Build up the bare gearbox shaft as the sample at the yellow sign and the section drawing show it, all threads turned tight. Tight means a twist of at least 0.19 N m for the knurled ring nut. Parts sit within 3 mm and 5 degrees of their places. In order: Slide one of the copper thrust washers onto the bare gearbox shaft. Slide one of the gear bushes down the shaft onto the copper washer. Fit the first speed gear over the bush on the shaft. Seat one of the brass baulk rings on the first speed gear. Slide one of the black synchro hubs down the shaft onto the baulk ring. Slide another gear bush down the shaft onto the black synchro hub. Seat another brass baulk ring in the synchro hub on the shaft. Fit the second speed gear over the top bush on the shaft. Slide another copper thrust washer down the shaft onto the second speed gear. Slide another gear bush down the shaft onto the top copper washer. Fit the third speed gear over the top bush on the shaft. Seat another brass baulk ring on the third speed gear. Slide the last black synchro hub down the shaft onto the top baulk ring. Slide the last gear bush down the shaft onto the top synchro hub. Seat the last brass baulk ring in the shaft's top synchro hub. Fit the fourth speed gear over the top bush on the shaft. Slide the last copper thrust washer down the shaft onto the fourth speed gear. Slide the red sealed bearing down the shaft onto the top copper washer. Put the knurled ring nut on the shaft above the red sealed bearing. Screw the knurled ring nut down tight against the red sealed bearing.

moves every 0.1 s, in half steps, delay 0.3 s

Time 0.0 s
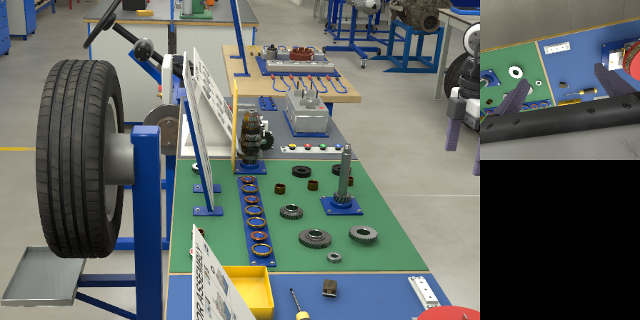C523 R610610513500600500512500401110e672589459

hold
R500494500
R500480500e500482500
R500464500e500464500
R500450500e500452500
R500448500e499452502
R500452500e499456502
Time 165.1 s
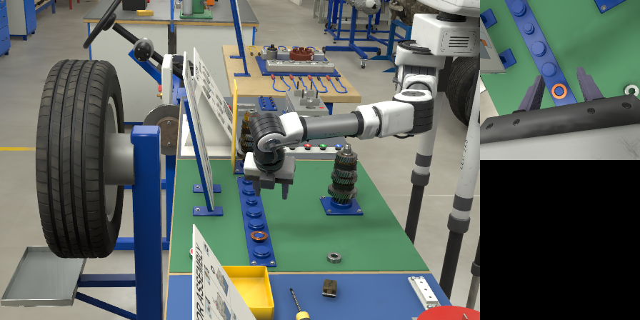C523 R524662573510585552599499484054e601608578

R493518495
hold
hold
R502502501
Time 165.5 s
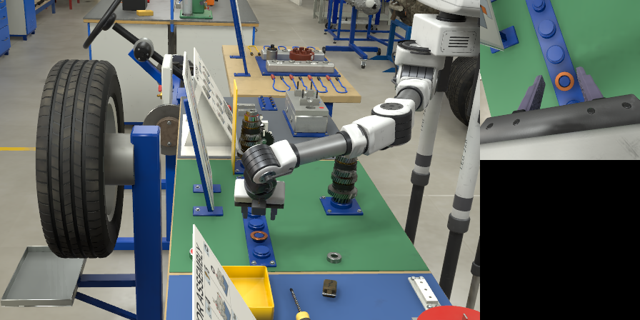C523 R518673568504582558600499495054e592616582

R502512501
R504526502
R504538502
R504540502
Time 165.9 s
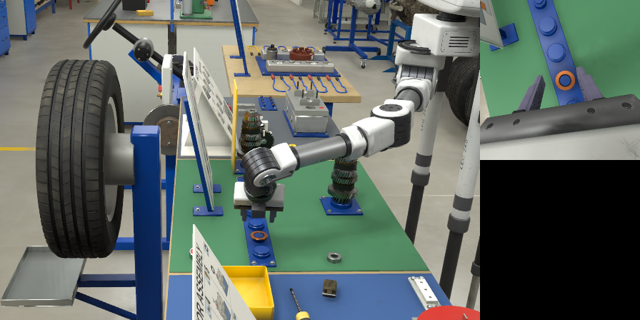C523 R518674568503582557600499496054e592616582

R502536501
R500528500
R500518500
R500510500
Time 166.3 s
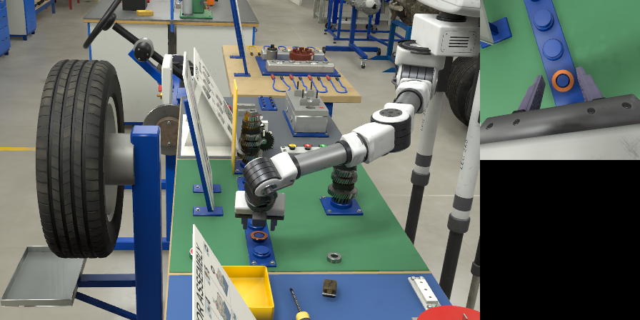C523 R519680568503582557600499496054e592620582

hold
hold
R500500500500500500460
R500500500500500500460
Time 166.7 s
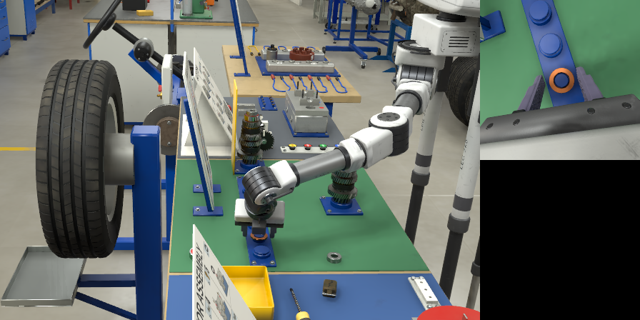C523 R519684568503582557600499495054e592622582

R500500500500500500460
hold
hold
R500500500500500500460
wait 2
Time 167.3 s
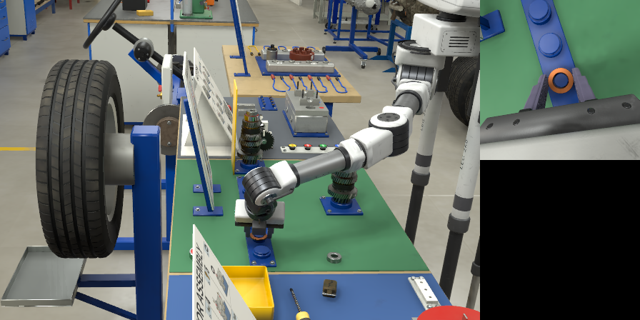C523 R519685568503582557600499495040e592622582

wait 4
R503480499
R507460499
R523438501499498502500e542460476
R546430504
R567426506500496500500
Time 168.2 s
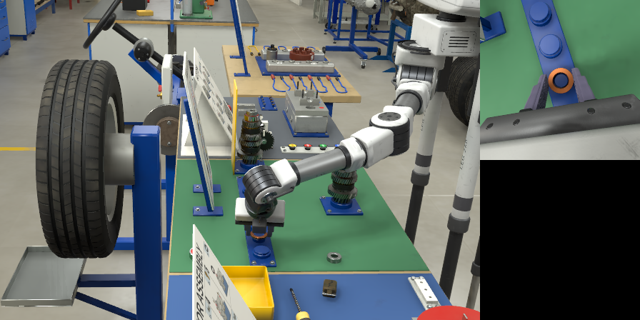C523 R519682568503582557600499496040e592621582

R580432512
R586440518503496499500
R587444525
R588446534503496499500
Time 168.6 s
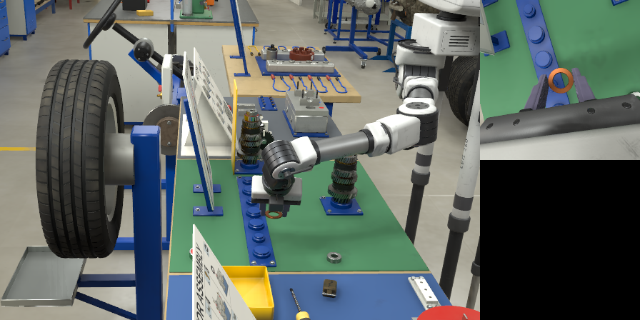C523 R529668569501582557600500498040e606613577

R587448541
R583450550503496499500e603468508
R578454558503496499500e594466513
R570456566502496501500
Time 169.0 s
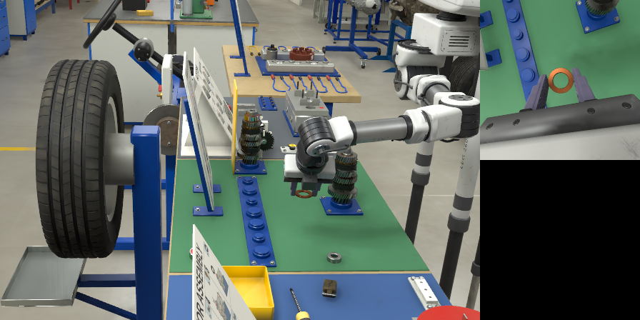C523 R546657575500582557600500500040e628607574

R565456573500496500500
R560458579501496498500
R553462585503496499500
R543466589503496499500
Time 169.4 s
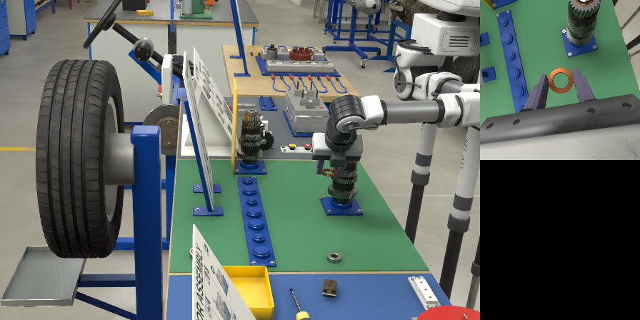C523 R563646589498582557600500504040e652599577

R536470591e547478522
R526480584502498501500e534480518
R518488572502496501500
R511500552
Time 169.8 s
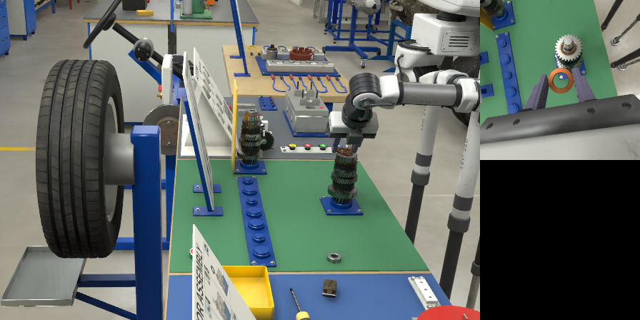C523 R572640605497582557600499506040e662596581

R506508533
R502508516
hold
hold
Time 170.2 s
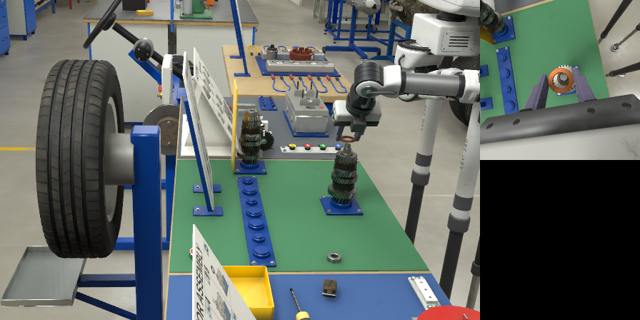C523 R575639618496582557600500508040e667593584

hold
R503508499
R504518500e503526497
R504526500
R503530499
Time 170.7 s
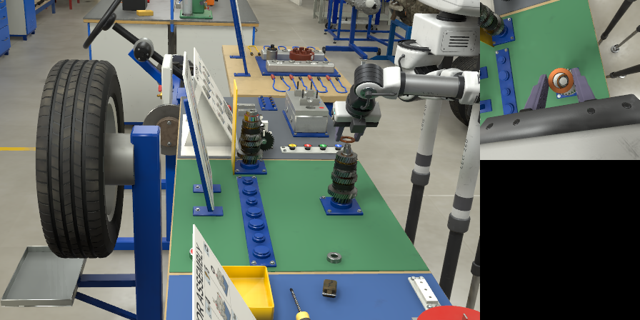C523 R575639619496582557600500508040e667593584

R500530500
R500528500
R500522500
R500516500
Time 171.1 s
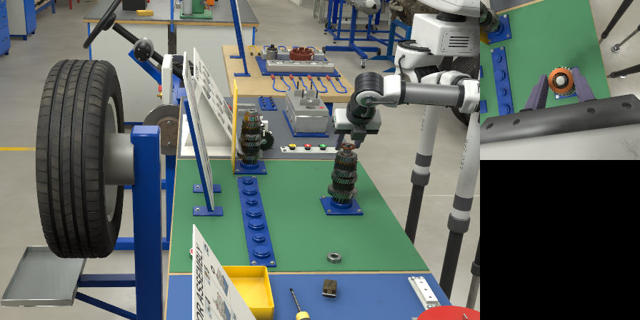C523 R576646619496582557600500508040e668599584

R500508500
hold
hold
R498500499500500500500
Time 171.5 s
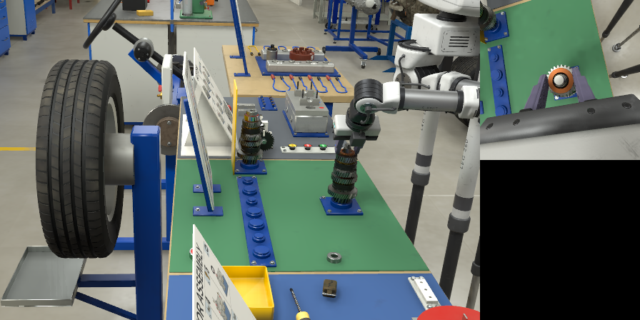C523 R576648619495582558600500508040e668600583

hold
hold
hold
R500502500500500500512
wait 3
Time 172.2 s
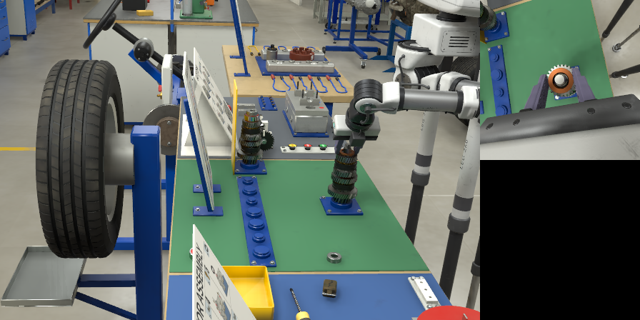C523 R576648619496582558600500508040e668600583

R500502500500500500507
R501498487
R500490470498498499500e504510500
R484486446498488499500e498528495
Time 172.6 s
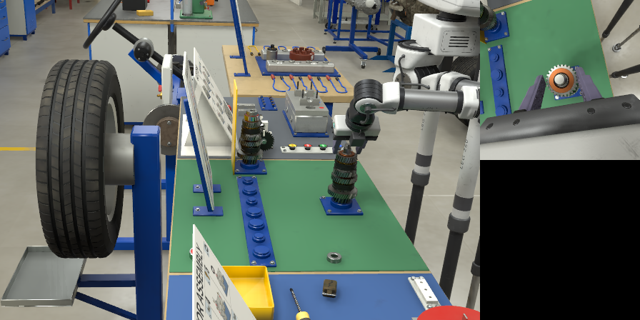C523 R576648619496582558600500508052e668600583

R464488426500478500500e482524490
R442496420500470500500
R428504424500466500500
R419510434500462500500
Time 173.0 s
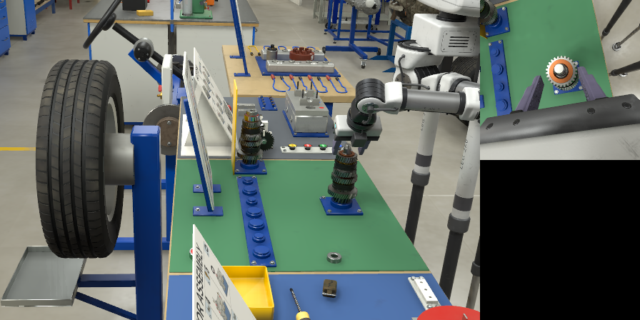C523 R575647613494582557599500511059e668603583

R416516437500462500500
R414520440497462501500
R412522442497462501500
R411524443499460502500
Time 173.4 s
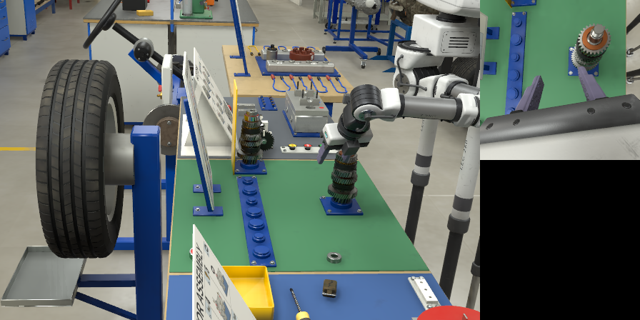C523 R559647596479582554593499537059e659605579

R410526445500460500500
R410526445500460500500e446498488
R409526447499462502500e439492490
R409526447499462502500e438500492
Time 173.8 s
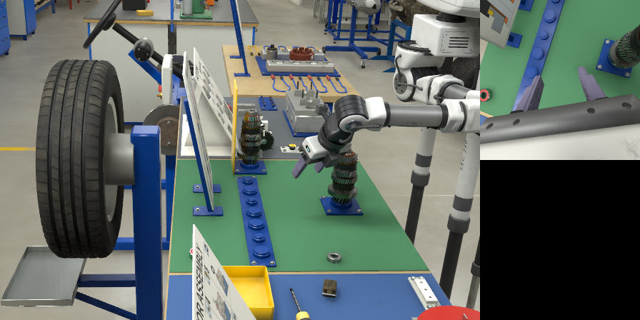C523 R542652584466582546580499560059e648606576

R408530446497460501500
R406528445497460501500
R408530446499460502500
R408532446500460500500
